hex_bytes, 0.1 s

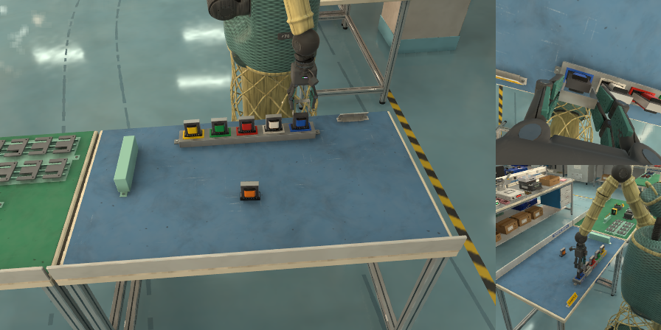R 159 878 1214, 0 100 -1, -100 0 -6, 59. Base. Camera 1027, -3 70 71, 100 4 0

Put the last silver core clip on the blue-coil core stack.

8018008588008008008EC800800800
